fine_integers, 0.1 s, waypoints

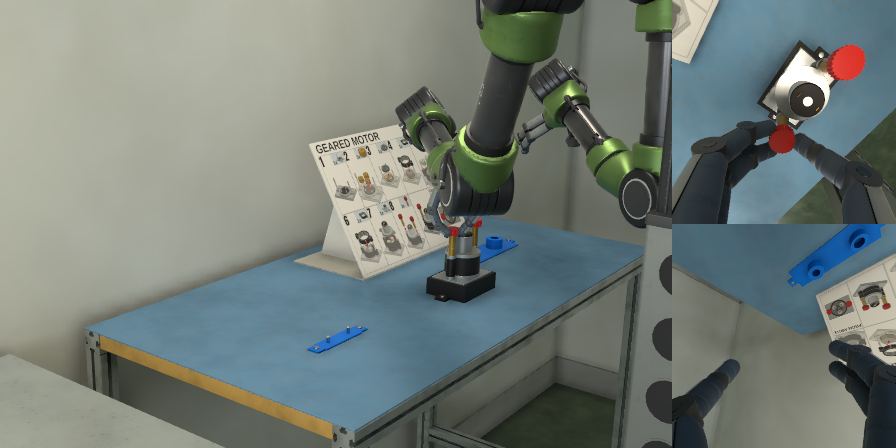R 410 -499 263, 56 -47 -68, 60 80 -7, 89, tips 0 -54 145, 12 53 147, -12 53 147. L 421 -158 138, 0 0 -100, -84 -54 0, 13, tips 0 16 143, 12 -16 146, -12 -12 145. Base. Camera -541 1368 646, 61 -74 -27, -77 -64 1
41044,-49888,26254,7068,22437,-3989,8950,0,-5373,14545,1152,5256,14669,-1151,5316,14688,42095,-15831,13762,27508,-15128,-39,1345,0,1616,14332,1151,-1631,14609,-1152,-1248,14473,0,0,0

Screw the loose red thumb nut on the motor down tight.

41063,-49976,26216,7073,22473,-3986,8988,0,-5384,14534,1152,5260,14658,-1151,5350,14676,42196,-15987,13829,27499,-15144,-33,35,0,1416,14232,1152,-1438,14513,-1151,-1158,14430,1,8,-3
